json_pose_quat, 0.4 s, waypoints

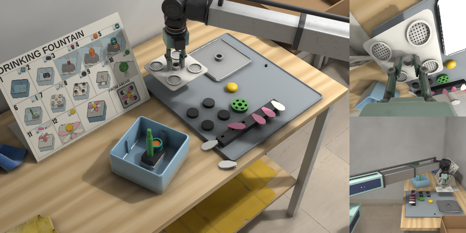R 539 -782 104, -1 0 -100, -92 38 0, 29. Base. Camera 1320 125 1109, -45 -52 -72, -76 65 0
{"arm": {"position": [0.539, -0.782, 0.104], "rotation": [0.002, 0.557, -0.831, -0.001], "gripper": 0.029}, "base": [0.000, 0.000, 0.000]}

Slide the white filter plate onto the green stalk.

{"arm": {"position": [0.670, -0.684, 0.171], "rotation": [0.002, 0.627, -0.779, -0.001], "gripper": 0.000}}
